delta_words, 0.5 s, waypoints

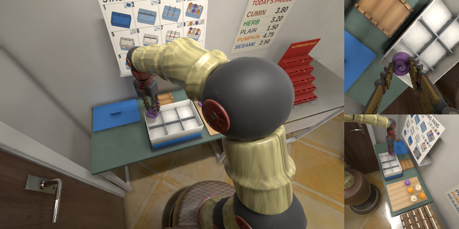R -99 586 444, 6 100 -3, 88 -7 -48, 36. Base. Camera 770, 0 82 57, 100 0 0

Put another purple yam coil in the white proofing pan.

R right 1 down 43 tipaway 1 tipleft 1 close 2 B500500500
